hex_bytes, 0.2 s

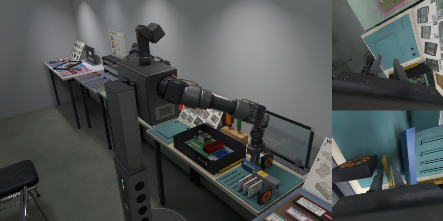R 463 1010 1373, 0 100 0, -83 0 -56, 26. L -64 822 1915, 0 100 0, 100 0 -8, 33. Base. Camera 1054, -3 42 91, 100 7 0

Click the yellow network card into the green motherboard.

800800800800800800FEF800800800800800800B20800800800
